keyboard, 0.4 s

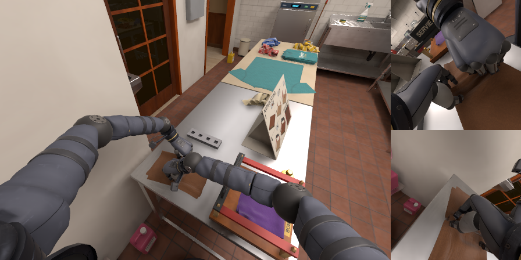R -106 678 357, 0 100 0, -88 0 47, 0, tips 14 35 126, 17 49 125, 6 45 63, -10 43 56, -22 42 51. L -55 675 455, 5 100 -2, -88 5 48, 18, tips 15 -24 124, 15 -70 125, 7 -43 71, -10 -41 62, -22 -40 56. Base. Head 14 45. Camera 695, 0 71 71, 100 0 0

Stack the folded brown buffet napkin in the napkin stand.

L> a3 r1 w1 z4 thumb 0 -1 0 index 1 1 1 middle 0 0 1 ring 0 0 3 little 0 0 2
